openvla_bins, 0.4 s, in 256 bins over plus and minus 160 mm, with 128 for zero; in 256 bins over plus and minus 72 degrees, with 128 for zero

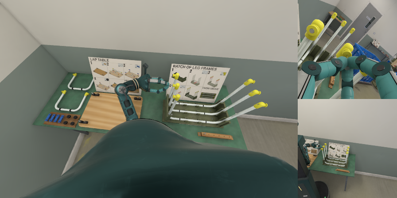R 95 -77 538, 99 11 -10, -14 76 -63, 0, tips 0 -7 152, 6 3 152, -7 4 151. Base. Camera 779, 0 -49 -87

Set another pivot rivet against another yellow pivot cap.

132 128 128 128 128 128 0 128 128 128 128 128 128 128 128 128 128 128 128
